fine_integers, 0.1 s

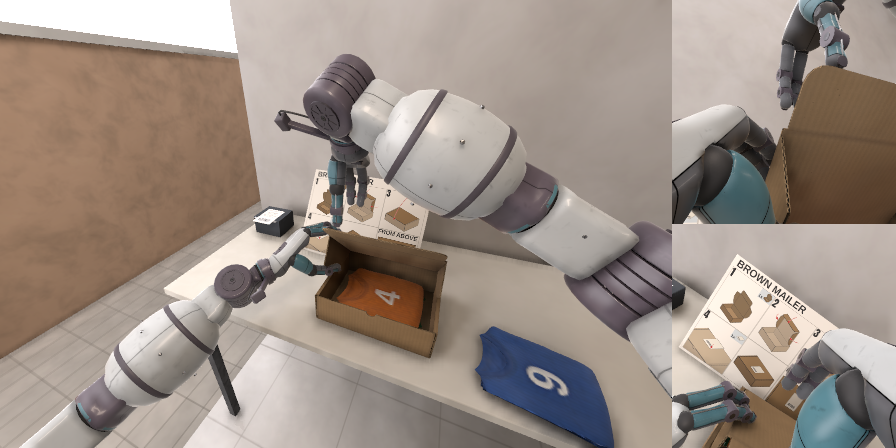R 742 150 303, -3 1 -100, 100 -8 -3, 93, tips 22 2 154, 30 115 155, 6 115 154. L 757 178 159, 46 -81 -36, -62 0 -79, 55, tips 22 -24 152, 30 -99 155, 6 -99 155. Base. Head 17 29. Camera 242 26 547, 84 25 -49, 29 -96 0
74174,15047,30314,-22866,-21110,261,9289,2166,158,15364,2968,11479,15467,570,11495,15421,75724,17790,15950,13292,-22047,17593,5482,2180,-2367,15194,3013,-9887,15479,623,-9890,15506,0,0,0,2908,5096

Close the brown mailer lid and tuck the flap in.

73917,15267,30013,-23136,-20987,195,9343,2154,160,15361,2966,11495,15465,569,11512,15422,75735,17755,15834,13251,-22146,17434,4002,2264,-4828,14779,2901,-7307,14980,580,-8411,15186,3,12,3,2905,5096
